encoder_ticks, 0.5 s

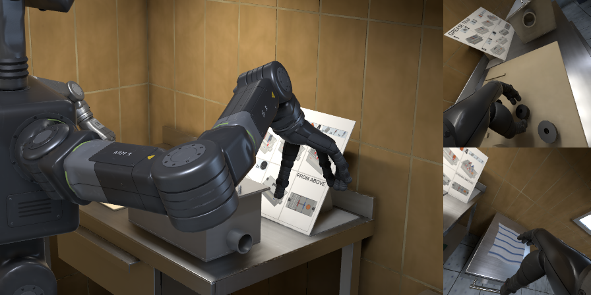R joints 122 77 -102 120 80 -76 44, 427 -332 275, 0 0 -100, 100 0 0, 96, tips 15 -12 123, 21 106 124, 4 106 125, -13 107 122, -28 104 102. L joints 75 78 -96 47 142 -71 -95, 386 627 43, 0 0 -100, -66 75 0, 41, tips 15 -19 124, 24 -75 125, 6 -75 125, -10 -40 66, -21 -39 60. Torso joints 323. Base. Camera -317 -1337 723, 47 83 -29, 87 -49 1
3440,2924,891,3411,2959,1186,2551,96,15,-12,123,21,106,124,4,106,125,-13,107,122,-28,104,102,2899,2937,960,2577,3663,1237,969,41,15,-19,124,24,-75,125,6,-75,125,-10,-40,66,-21,-39,60,323,0,0,2048

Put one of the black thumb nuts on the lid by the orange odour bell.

3440,2924,891,3411,2959,1186,2551,96,15,-12,123,21,106,124,4,106,125,-13,107,122,-28,104,102,2871,2924,962,2558,3684,1246,947,26,15,-25,124,24,-64,125,6,-67,125,-10,-40,65,-21,-40,60,323,0,0,2048
